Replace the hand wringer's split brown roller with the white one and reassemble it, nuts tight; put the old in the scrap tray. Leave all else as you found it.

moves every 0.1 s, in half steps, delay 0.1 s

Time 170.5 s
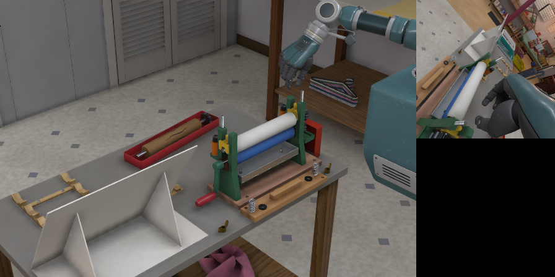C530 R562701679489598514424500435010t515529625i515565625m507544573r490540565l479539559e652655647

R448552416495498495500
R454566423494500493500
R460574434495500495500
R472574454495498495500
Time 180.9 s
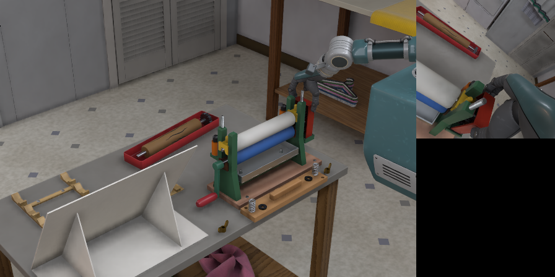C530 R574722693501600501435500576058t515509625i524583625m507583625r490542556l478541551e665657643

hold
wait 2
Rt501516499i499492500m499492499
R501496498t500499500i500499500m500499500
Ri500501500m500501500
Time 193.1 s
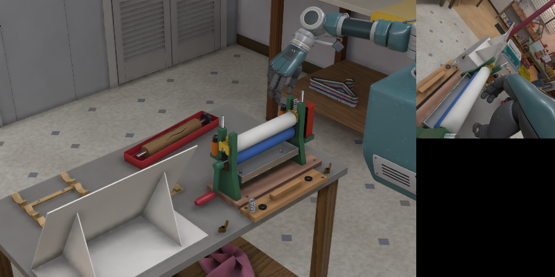C530 R554707676487599510432499427045t515517625i523576625m506577625r490542564l478540558e642655648

R461550403508504506500e517520494
R463554404508504506500e509516496
R466556406508504508500r500499501
R468558405508504508500
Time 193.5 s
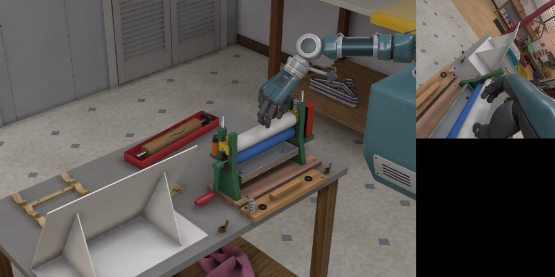C530 R546718657483597517430500429045t515517625i523576625m506577625r490541565l479539559e646659647

R468558405508504508500
R468562407508504508500
R468564407508502506500
R469566411508502506500
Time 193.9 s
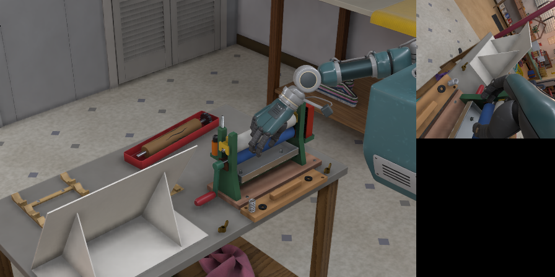C530 R539731639478595523428500431045t515517625i523576625m506577625r490540566l479539559e645664646

R470568413508504508500e465538490
R473568424508504508500
R476562438508502506500
R486548462505502503500
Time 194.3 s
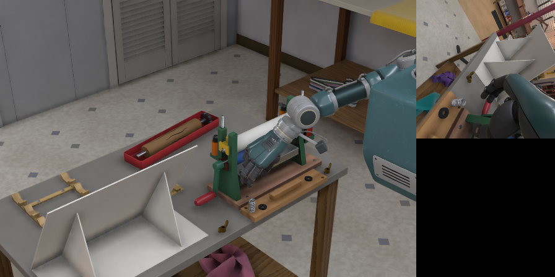C530 R533744623474592529427501432045t515517625i523576625m506577625r490540566l479539559e638672644

R493532481505502503500
R498516492
hold
R500498498500500500500
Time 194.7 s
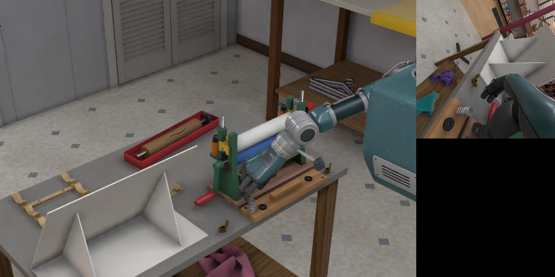C530 R532750620473591531426501433045t515517625i523576625m506577625r490540566l479539559e635679641

R500498498
hold
R501506498t500506500i500495500m500495500
R500518498
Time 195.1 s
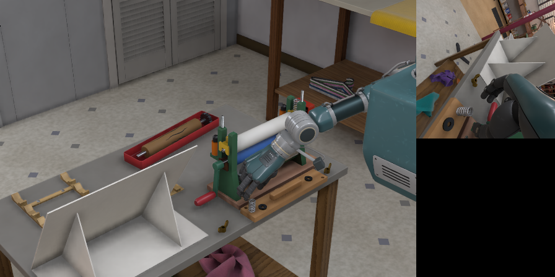C530 R532750620473591531426501433044t515517625i523576625m506576625r490540566l479539559e635679641

R500530498i500495500m500495500
R498538500t500505500i500495500m500495500
R500536498t500505500i500495500m500495500
R500528498t500505500i500495500m500495500
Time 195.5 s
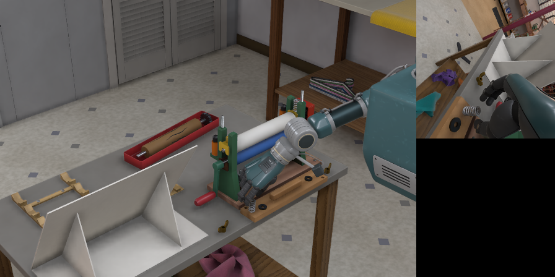C530 R531757620473591531426501433030t515524625i523569625m506569625r490540566l479539559e635681640

R501516498t500505500i500495500m500495500
Rt500505500i500495500m500495500
Rt500505500i500495500m500495500
Rt500505500i500495500m500495500
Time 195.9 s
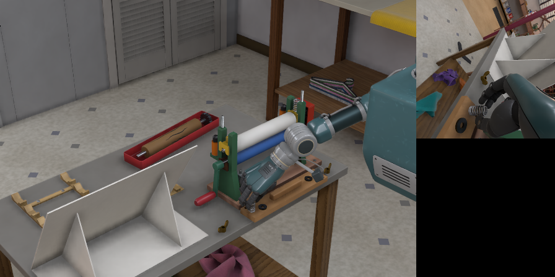C530 R532760620473591531426501433018t515530625i523563625m506563625r490540566l479539559e634683639

Rt500505500i500495500m500495500
Rt500502500i500499500m500499500
Rt501506498i500498499m500498499r500500499
Rt501508497m500498498r500500497l500500498
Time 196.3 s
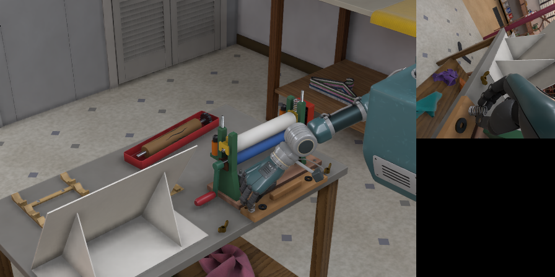C530 R532760620473591531426501433014t514531625i524560626m506560626r490540566l479539559e634683639

Rt501509498i499496499m500496499
Ri499495499m500496499r500500497l500500497
Rr500500497
R499498496m500496498l501501498
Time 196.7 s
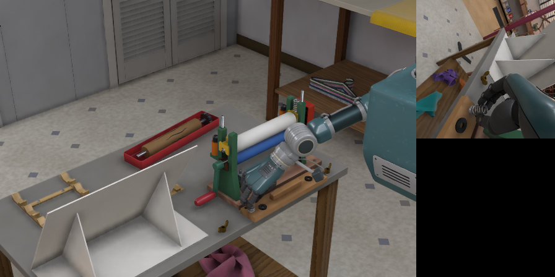C530 R532760620473591531426501433012t515533625i524560626m506560626r491540563l479539556e634683639

R499490496
R499476496r499501498l500501498
R497452497
R493430498
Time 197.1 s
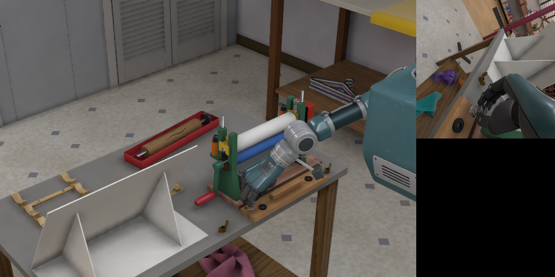C530 R531757620473591531426501433012t515533625i524560626m506559625r490541560l479541554e634682640

R482412494
R469404493
R457400494
R450402498500502500500e458454515
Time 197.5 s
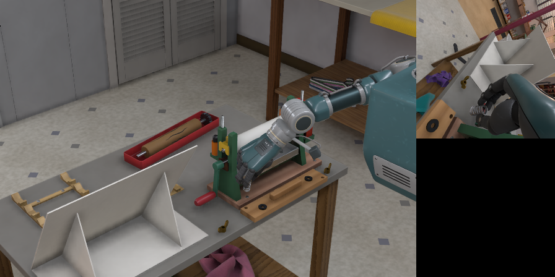C530 R527739620473591531426501433012t515533625i524560626m506559625r490541559l478541554e633676643

R448404505
R448406515
R453408526
R462410538
